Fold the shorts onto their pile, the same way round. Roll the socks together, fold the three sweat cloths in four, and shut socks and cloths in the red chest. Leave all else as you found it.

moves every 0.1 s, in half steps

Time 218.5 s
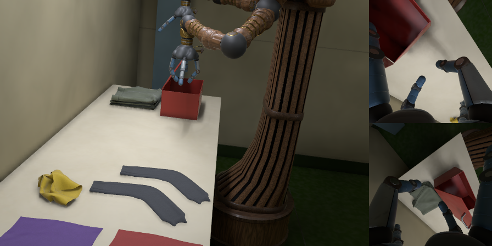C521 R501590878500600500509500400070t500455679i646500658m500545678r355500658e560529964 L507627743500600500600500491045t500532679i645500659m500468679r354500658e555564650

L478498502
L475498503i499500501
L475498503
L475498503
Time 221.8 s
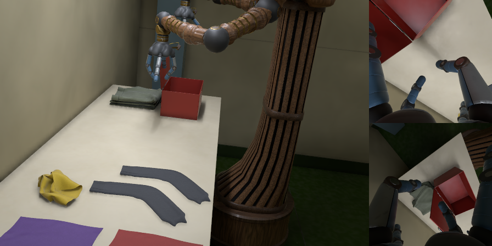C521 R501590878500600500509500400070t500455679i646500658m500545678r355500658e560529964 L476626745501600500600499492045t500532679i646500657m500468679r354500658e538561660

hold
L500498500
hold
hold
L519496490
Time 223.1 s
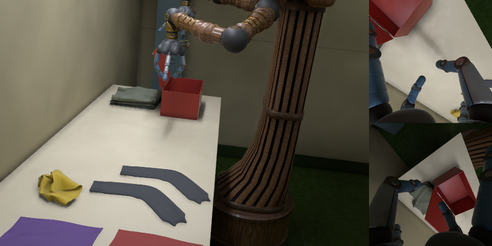C521 R501590878500600500509500400070t500455679i646500658m500545678r355500658e560529964 L489619726500600501600500492045t500532679i646500657m500468679r354500658e557557647

L527472440
L518482464
hold
hold
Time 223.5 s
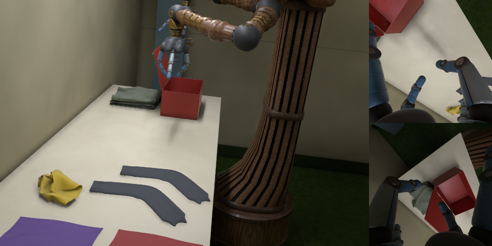C521 R501590878500600500509500400070t500455679i646500658m500545678r355500658e560529964 L493615718500600501600500492045t500532679i646500657m500468679r354500658e565554643

L501500503498500499500
hold
B500502500
B500506500
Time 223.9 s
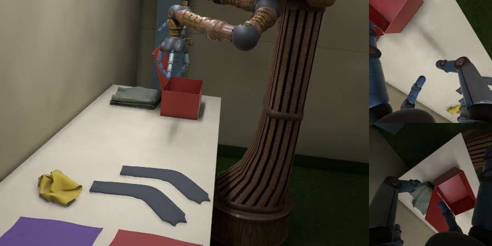C521 R501590878500600500509500400070t500455679i646500658m500545678r355500658e560529963 L493615718500600500600500492045t500532679i646500657m500468679r354500658e565554643

B500510500
B500514500
B499518500
B499522500
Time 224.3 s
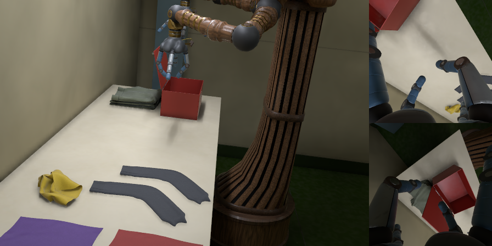C521 R500590872500600499509499400070t500455679i646500658m500545678r355500658e560529958 L492615712500600500600500492045t500532679i646500657m500468679r354500658e564554637

B499526500
B500530500
B500533500
B499537500
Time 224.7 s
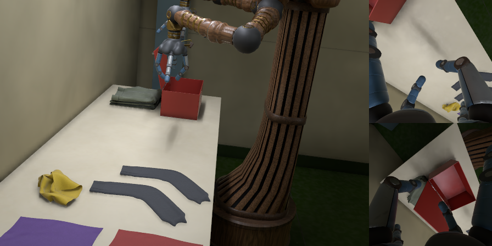C521 R500590859500600499509499400070t500455679i646500658m500545678r355500658e559529945 L491615699500600500600500492045t500532679i646500657m500468679r354500658e563554624

B499540500
B499543500
B499546500
B498550500
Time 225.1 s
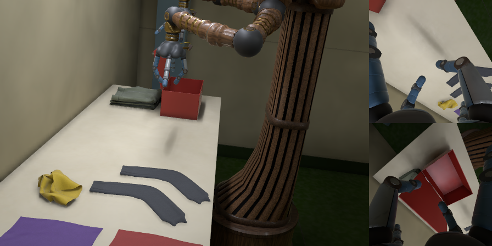C521 R498590840500600499509499400070t500455679i646500658m500545678r355500658e558529926 L490615680500600500600500492045t500532679i646500657m500468679r354500658e562554605

B498552500
B499555500
B499557500
B499559500
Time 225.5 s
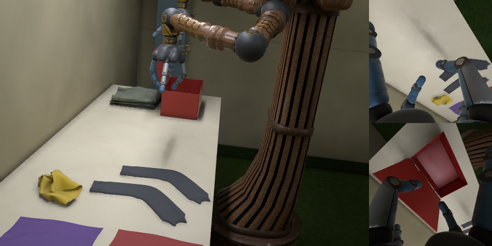C521 R497590816500600500509500400070t500455679i646500658m500545678r355500658e556529902 L488615656500600500600500492045t500532679i646500657m500468679r354500658e561554581

B499561500
B498563500
B498564500
B499565500
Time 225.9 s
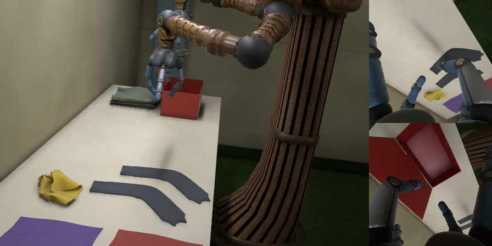C521 R495590788500600500509500400070t500455679i646500658m500545678r355500658e554529874 L487615628500600500600500492045t500532679i646500657m500468679r354500658e559554553

B499566500
B498567500
B498568500
B498568500
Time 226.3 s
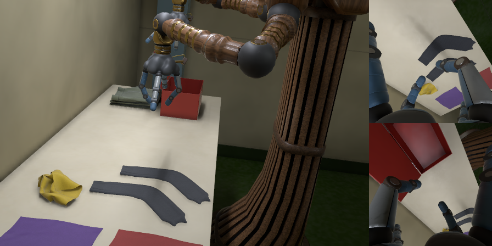C521 R493590759500600500509500400070t500455679i646500658m500545678r355500658e552529844 L484615599500600500600500492045t500532679i646500657m500468679r354500658e557554524

B499568500
B499567500
B498567500
R501500503 B498566500
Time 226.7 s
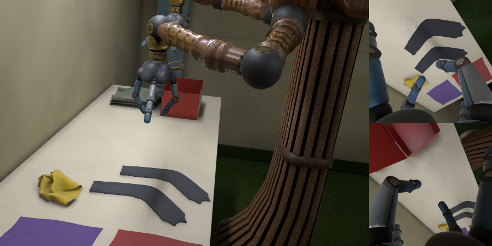C521 R491590729500600500509500400070t500455679i646500658m500545678r355500658e550529814 L482615569500600500600500492045t500532679i646500657m500468679r354500658e555554494

B499565500
B499564500
B498562500
B498560500
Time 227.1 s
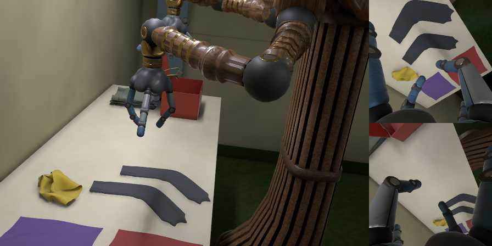C521 R489590700500600500509500400070t500455679i646500658m500545678r355500658e548529786 L480615540500600500600500492045t500532679i646500657m500468679r354500658e553554465

B499559500
B499557500
B498554500
B498551500
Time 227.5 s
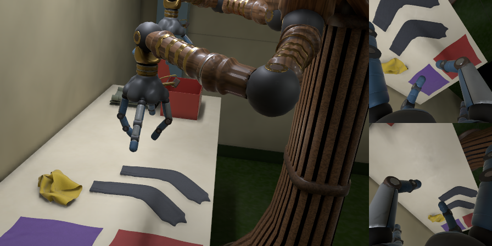C521 R487590675500600500509500400070t500455679i646500658m500545678r355500658e546529761 L479615515500600500600500492045t500532679i646500657m500468679r354500658e551554440

R503500503500500500500 B499548500
B499546500
B499543500
R504498501 B499539500
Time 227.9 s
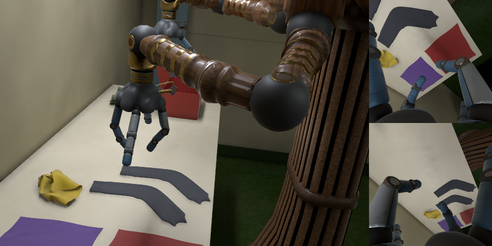C521 R486590655500600500509500400070t500455679i646500658m500545678r355500658e545529740 L477615494500600500600500492045t500532679i646500657m500468679r354500658e550554420

B500536500
B500533500
B499529500
B499524500
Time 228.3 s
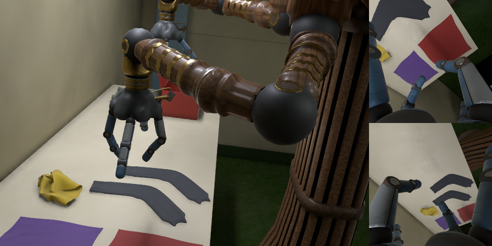C521 R484590640500600500509500400070t500455679i646500658m500545678r355500658e544529726 L476615480500600500600500492045t500532679i646500657m500468679r354500658e548554405

B499521500
B500517500
B500513500
R501500503 B500509500
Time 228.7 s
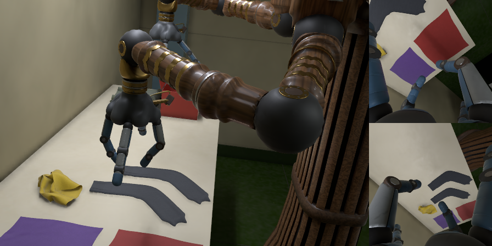C521 R484590632500600500509500400070t500455679i646500658m500545678r355500658e543529718 L476615472500600500600500492045t500532679i646500657m500468679r354500658e548554397

B500505500
hold
hold
R495520492500514500500t500502500m500499500 L519510529500504500500t500498500m500503500
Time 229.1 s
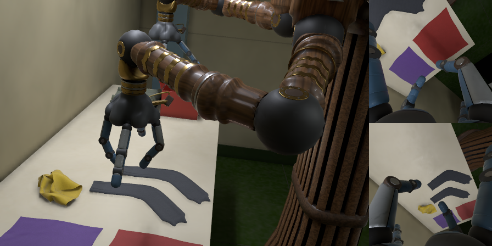C521 R484590631500600500509500400070t500455679i646500658m500545678r355500658e543529717 L476615471500600500600500492045t500532679i646500657m500468679r354500658e548554396

R485542479500528500500t500508500m500493500 L536522552500510500500t500496499i498500501m500506498r501500501
R478552472500534500500t500512500m500489500 L539528560500512500500t500498500i499500500m500502500r499500500
R478550472500534500500t500512500m500489500 L539528560500510500500t500496498i498500501m500507497r502500501
R482548474499532502500t500505500m500490500 L541526561500510500500t500500501i501500499m500499501r500500499e472518517
